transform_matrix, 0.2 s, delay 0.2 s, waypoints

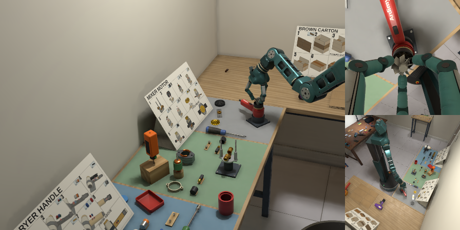R 453 -374 140, 0 0 -100, -100 6 0, 39, tips 0 -26 152, 25 14 152, -25 14 152. Base. Camera 427 1411 1134, 22 -83 -52, -97 -21 -8
matrix: -0.057 -0.998 -0.003 0.453 -0.998 0.057 -0.001 -0.374 0.001 0.003 -1.000 0.140; gripper: 0.039; thumb: 0.000 -0.026 0.152; index: 0.025 0.014 0.152; middle: -0.025 0.014 0.152
base: 0.000 0.000 0.000

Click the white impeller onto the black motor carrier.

matrix: -0.057 -0.998 0.004 0.453 -0.998 0.057 0.002 -0.375 -0.002 -0.004 -1.000 0.143; gripper: 0.024; thumb: 0.000 -0.014 0.147; index: 0.009 0.005 0.145; middle: -0.010 0.004 0.146
base: -0.001 0.000 0.000
